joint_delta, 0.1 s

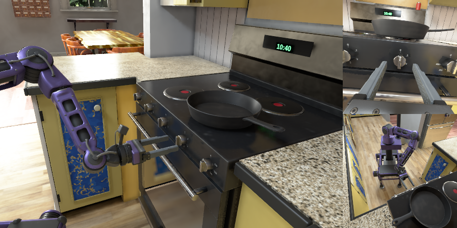R joints 127 -80 133 107 16 -77 -136, 674 177 831, 94 34 1, 34 -94 1, 62. Torso joints 54. Camera 593 -524 1253, 11 91 -41, 99 -11 3

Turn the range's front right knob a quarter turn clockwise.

R510501498464494529494491 T498
